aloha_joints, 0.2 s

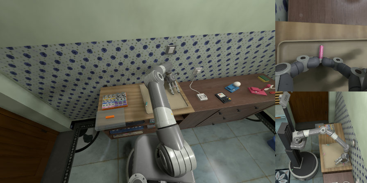R joints -18 75 -52 61 9 69 133, 753 -185 863, -5 -43 -90, -98 -15 13, 3, tips 0 -16 158, 30 116 164, 0 11 160, -30 116 164. Torso joints 788. Base. Camera 16 162 1651, 62 4 -78, 7 -100 0
[-0.320, 1.315, -0.905, 1.058, 0.161, 1.211, 2.328, 0.02, 0.000, -0.016, 0.158, 0.030, 0.116, 0.164, 0.000, 0.011, 0.160, -0.030, 0.116, 0.164, 0.788, 0.000, 0.000, 0.000]

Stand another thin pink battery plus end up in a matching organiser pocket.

[-0.320, 1.316, -0.905, 1.058, 0.161, 1.211, 2.328, 0.01, 0.000, -0.015, 0.157, 0.030, 0.116, 0.164, 0.000, 0.010, 0.159, -0.030, 0.120, 0.161, 0.788, 0.000, 0.000, 0.000]
